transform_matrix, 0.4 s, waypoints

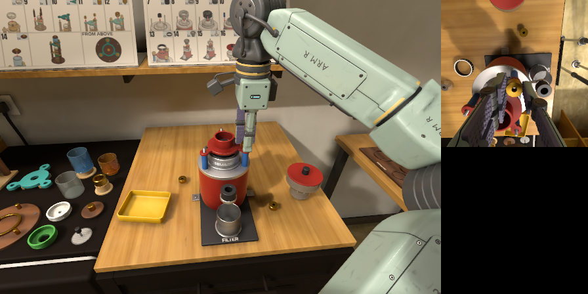R 648 -68 209, 0 0 -100, -100 -4 0, 23. Base. Head -1 35. Camera 244 -1 475, 82 -2 -57, -2 -100 0
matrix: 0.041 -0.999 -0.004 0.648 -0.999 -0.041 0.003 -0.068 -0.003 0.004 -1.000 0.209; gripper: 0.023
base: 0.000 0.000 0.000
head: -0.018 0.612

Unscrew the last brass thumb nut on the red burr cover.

matrix: -0.267 -0.964 -0.003 0.649 -0.964 0.267 0.005 -0.069 -0.004 0.004 -1.000 0.208; gripper: 0.038
head: -0.020 0.611
